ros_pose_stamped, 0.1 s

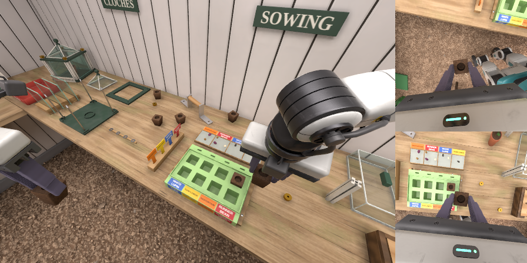R 348 -167 209, 24 -15 -96, -52 -86 1, 43. L 301 330 233, 0 0 -100, -19 -98 0, 43. Base. Head 0 46. Camera 151 0 560, 69 0 -72, 0 -100 0
right_pose: {position: {x: 0.3476, y: -0.1665, z: 0.2090}, orientation: {x: 0.954, y: -0.265, z: 0.136, w: 0.043}}
right_gripper: {position: 0.0432}
left_pose: {position: {x: 0.3009, y: 0.3302, z: 0.2331}, orientation: {x: -0.995, y: 0.096, z: 0.001, w: 0.002}}
left_gripper: {position: 0.0432}
base: {forward: 0.0000, left: 0.0000, turn_left: 0.000}
head: {pan: -0.001, tilt: 0.803}

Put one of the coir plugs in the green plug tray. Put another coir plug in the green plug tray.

right_pose: {position: {x: 0.3506, y: -0.1217, z: 0.1850}, orientation: {x: 0.957, y: -0.253, z: 0.136, w: 0.037}}
right_gripper: {position: 0.0384}
left_pose: {position: {x: 0.3007, y: 0.3299, z: 0.2333}, orientation: {x: -0.995, y: 0.096, z: 0.001, w: 0.001}}
left_gripper: {position: 0.0384}
base: {forward: -0.0002, left: 0.0000, turn_left: 0.000}
